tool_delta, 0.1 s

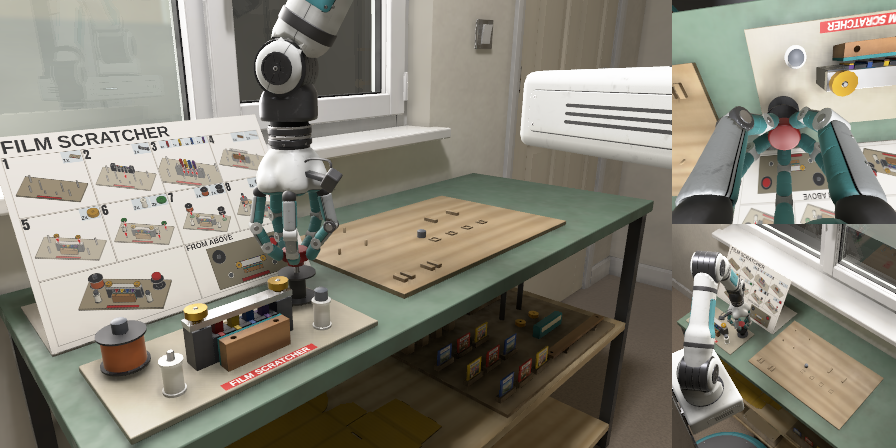R -65 249 691, 0 100 0, -95 0 32, 32, tips 0 -24 146, 23 -7 147, 15 20 146, -14 20 147, -23 -7 146. Base. Camera 1103, -1 29 96, 100 2 0

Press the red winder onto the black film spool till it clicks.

R500500503500500500485t500517491i477507486m487483488r514480486l523507487 B500500500
